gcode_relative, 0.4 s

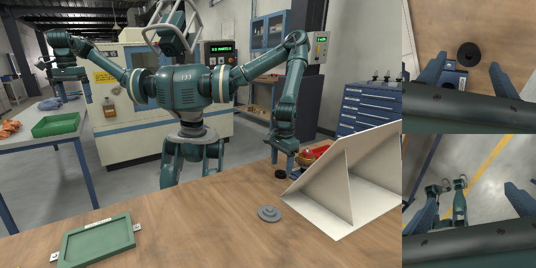R 382 -292 323, 0 0 -100, 0 -100 0, 110. L 248 466 46, -1 1 -100, -81 -59 0, 70. Base. Camera 992 395 456, -89 -29 -36, -29 96 -6

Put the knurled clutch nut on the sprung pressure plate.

T2 G91 G1 X-0.6 Y-0.1 Z-27.5 A0.0 B0.0 C0.0 S60.3
